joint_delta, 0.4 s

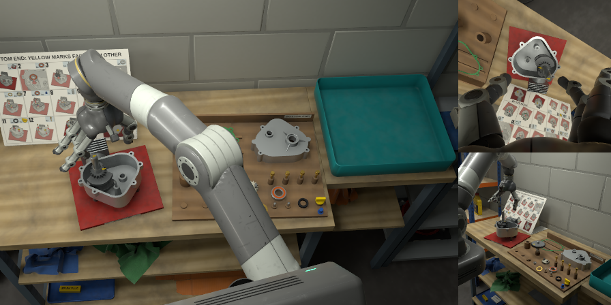R joints -23 50 12 59 -32 87 -99, 666 344 252, -4 3 -100, -27 96 4, 94, tips 0 -59 177, 30 123 159, 0 58 178, -30 122 159. Torso joints 866. Base. Camera -160 240 1441, 52 -15 -84, -21 -98 4

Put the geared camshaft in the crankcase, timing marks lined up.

R504424420628605405820507t500496499i500502498m500502500r500503497
